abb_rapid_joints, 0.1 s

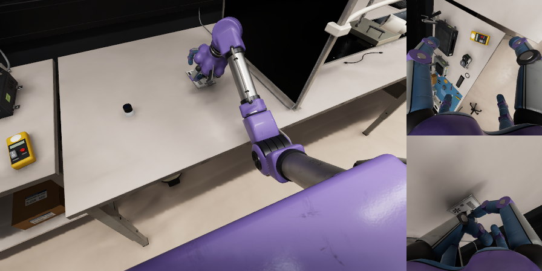R joints 37 10 85 57 -115 22, 763 -295 70, 46 15 -87, 83 27 48, 26, tips 0 35 121, 12 -1 160, 0 80 179, -12 0 160. L joints 24 117 134 -111 87 -88, 473 416 362, 53 19 -82, -18 -93 -33, 195, tips 0 110 179, 110 0 179, 0 -110 179, -110 0 179. Camera 89 -28 601, 56 -23 -80, -38 -93 0
T_ROB_R: MoveAbsJ [36.5,10.1,85.2,57.0,-115.4,22.0], vmax, fine, tool0;
T_ROB_R: g_MoveTo 25.6;
T_ROB_R: Set_thumb [0.0,34.7,121.4];
T_ROB_R: Set_index [12.3,-1.3,159.9];
T_ROB_R: Set_middle [0.0,79.9,178.8];
T_ROB_R: Set_ring [-12.1,-0.1,159.7];
T_ROB_L: MoveAbsJ [23.5,116.5,134.3,-110.9,86.5,-87.9], vmax, fine, tool0;
T_ROB_L: g_MoveTo 195.4;
T_ROB_L: Set_thumb [0.0,109.8,178.8];
T_ROB_L: Set_index [109.9,0.0,178.8];
T_ROB_L: Set_middle [0.0,-109.9,178.8];
T_ROB_L: Set_ring [-109.9,0.0,178.8];

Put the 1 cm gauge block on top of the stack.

T_ROB_R: MoveAbsJ [43.1,12.0,75.3,62.0,-114.0,10.5], vmax, fine, tool0;
T_ROB_R: g_MoveTo 25.3;
T_ROB_R: Set_thumb [0.0,34.6,121.4];
T_ROB_R: Set_index [8.4,-1.2,157.0];
T_ROB_R: Set_middle [0.0,79.5,178.5];
T_ROB_R: Set_ring [-8.1,-0.7,156.7];
T_ROB_L: MoveAbsJ [23.5,116.5,134.3,-110.9,86.6,-87.9], vmax, fine, tool0;
